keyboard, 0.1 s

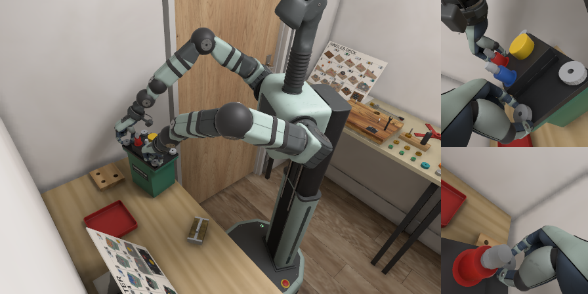R -332 760 906, 0 100 0, -96 0 -29, 13, tips 13 21 104, 13 56 105, 6 38 52, -8 36 47. L -201 761 794, 0 100 1, 85 1 -53, 13, tips 14 -21 104, 13 -56 105, 6 -38 52, -9 -36 47. Base. Camera 974, 4 65 76, 100 -6 0

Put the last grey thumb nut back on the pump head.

R> index 0 1 0 L> a1 r1 thumb 0 1 0
